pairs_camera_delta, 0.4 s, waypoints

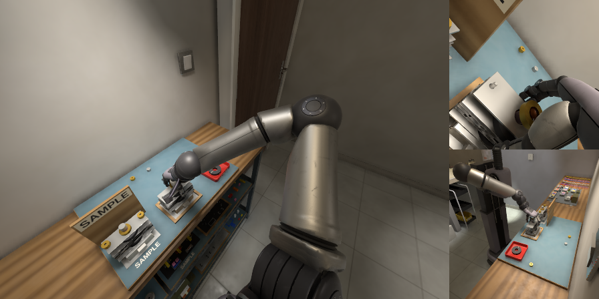R -172 136 566, 0 74 67, -79 -41 45, 63, tips 12 2 105, 20 77 105, 5 77 105, -8 34 51. Base. Camera 583, 0 -74 -67

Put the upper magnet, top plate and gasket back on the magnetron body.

position x=-6 y=+2 z=-8 rotation rx=+0.0 ry=-0.2 rz=-0.2 grip=-1 index index_x=+0 index_y=-2 index_z=+0 middle middle_x=+0 middle_y=-2 middle_z=+0 ring ring_x=+0 ring_y=-1 ring_z=+4 | base forward=+0 left=+0 turn_left=+0.0
